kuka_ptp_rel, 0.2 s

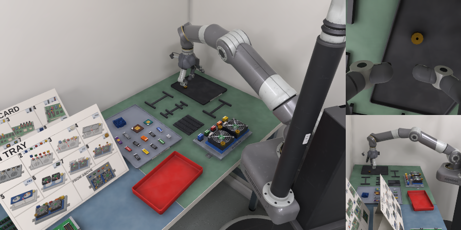R joints -22 59 -20 52 -7 84 28, 772 169 68, 0 -1 -100, 69 -72 1, 24, tips 0 -25 158, 30 125 157, 0 22 160, -30 125 157. Torso joints 736. Base. Camera -461 576 885, 75 -19 -63, -27 -96 -3

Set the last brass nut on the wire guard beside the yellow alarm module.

PTP_REL {A1 1.86, A2 6.05, A3 -0.12, A4 -10.09, A5 -1.04, A6 4.54, A7 -0.03}
GRIP(23.9)
